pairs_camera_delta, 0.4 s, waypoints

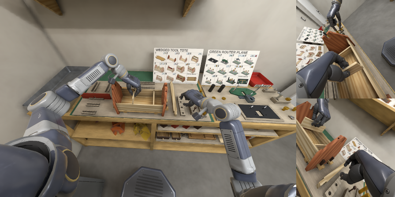R 213 16 601, -16 29 94, -39 -90 20, 11, tips 15 29 124, 15 66 125, 7 43 74, -10 40 66, -21 39 59. L -91 -31 635, -8 64 76, -100 -7 -5, 3, tips 15 -38 125, 24 -56 126, 6 -57 125, -10 -43 56, -22 -42 51. Base. Head 9 49. Camera 621, 0 -66 -75

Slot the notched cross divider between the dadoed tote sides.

R: position x=+1 y=+0 z=+0 grip=+1 thumb thumb_x=+0 thumb_y=+0 thumb_z=+0 index index_x=-1 index_y=+0 index_z=+0 middle middle_x=+0 middle_y=+0 middle_z=+0 little little_x=+0 little_y=+0 little_z=+0 | L: position x=-2 y=+3 z=+4 rotation rx=-0.1 ry=+2.5 rz=-2.2 grip=-3 thumb thumb_x=+3 thumb_y=-18 thumb_z=-7 index index_x=-2 index_y=+10 index_z=-4 middle middle_x=-1 middle_y=+9 middle_z=-5 ring ring_x=+0 ring_y=+0 ring_z=+0 little little_x=+1 little_y=+1 little_z=+1 | base forward=+0 left=+0 turn_left=+0.0
